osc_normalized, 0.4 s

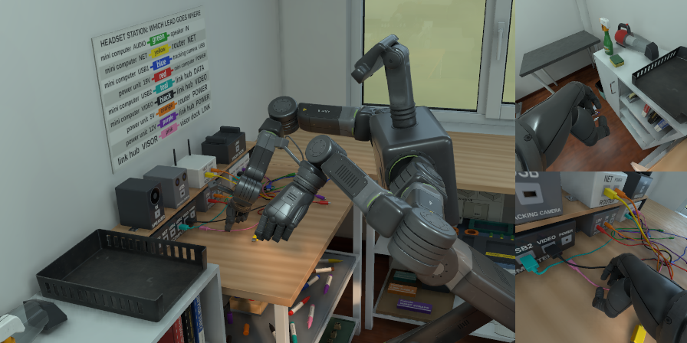R 559 -190 14, 34 1 -94, 4 -100 0, 7, tips 17 31 106, 18 63 108, 6 43 74, -10 40 66, -21 39 60. L 401 336 268, 35 -22 -91, -53 -85 0, 7, tips 17 -31 107, 18 -62 108, 6 -43 74, -10 -40 66, -22 -39 60. Base. Camera 331 1512 907, 6 -92 -38, -100 -5 -6

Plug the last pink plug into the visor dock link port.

[0.014, -0.002, -0.097, -0.001, 0.001, 0.007, 0.87, 0.000, 0.000, 0.000, 0.000, 0.000, 0.000, 0.000, 0.000, 0.000, 0.000, 0.000, 0.000, 0.000, 0.000, 0.000, 0.000, 0.000, 0.000, 0.000, 0.000, 0.000, 0.87, 0.000, 0.000, 0.000, 0.000, 0.000, 0.000, 0.000, 0.000, 0.000, 0.000, 0.000, 0.000, 0.000, 0.000, 0.000, 0.000, 0.000, 0.000]
